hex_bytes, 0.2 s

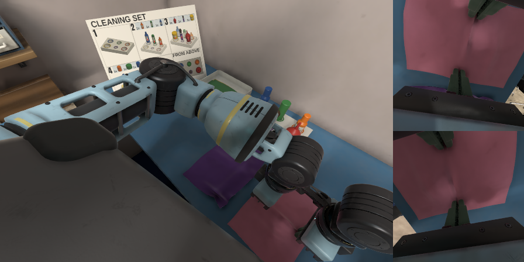R 260 488 59, 1 100 1, 76 -1 65, 4. L 185 488 150, 0 100 0, -76 0 -65, 4. Base. Head 36 52. Camera 481, 0 79 62, 100 0 0

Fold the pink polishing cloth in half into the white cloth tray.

8058037EE7F98067FFF0B8057FF7ED800800800EFA800800800800800
